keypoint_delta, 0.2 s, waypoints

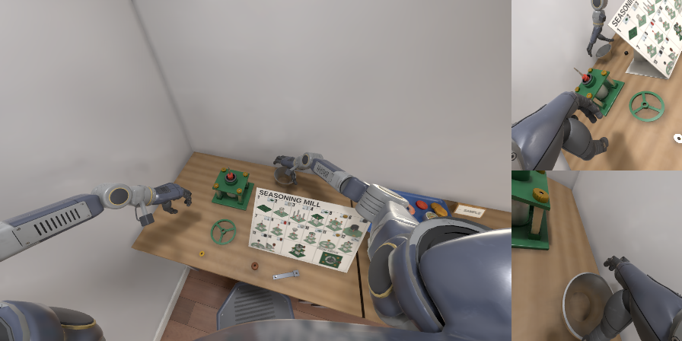R 157 737 553, -1 100 0, -56 0 83, 96, tips 15 -37 106, 21 129 107, 4 130 108, -13 131 104, -31 125 83. L -284 596 292, 0 100 0, -70 -1 -72, 34, tips 15 -22 124, 24 -71 126, 7 -71 125, -10 -40 66, -21 -39 60. Base. Camera 816, 0 79 62, 100 0 0

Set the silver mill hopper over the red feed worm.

R499516500501501500501501500t501501501i499500500m501500500r500500501l501499501 L500500500t500500500i500499500r500500499l500500500 B500500500
